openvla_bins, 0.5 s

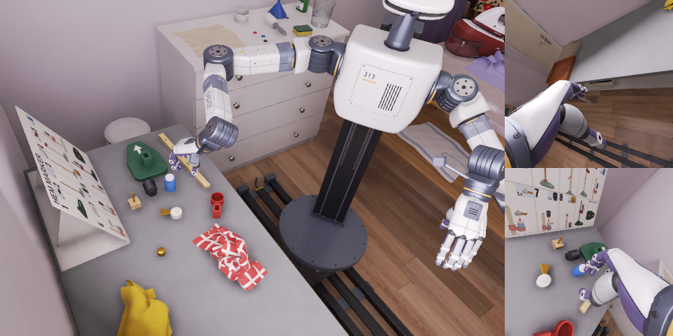R -205 8 1177, -12 69 71, -88 -40 24, 35, tips 15 22 124, 24 72 125, 6 72 126, -10 40 66, -21 39 60. L 468 185 946, -11 70 70, 37 -63 68, 96, tips 15 12 123, 21 -106 124, 4 -106 125, -13 -107 122, -28 -104 102. Base. Camera 991, 10 -70 -70

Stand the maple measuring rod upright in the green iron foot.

136 71 151 135 78 76 93 128 128 128 128 128 128 128 128 128 128 128 128 128 128 128 128 128 128 128 128 128 255 128 128 128 128 128 128 128 128 128 128 128 128 128 128 128 128 128 128
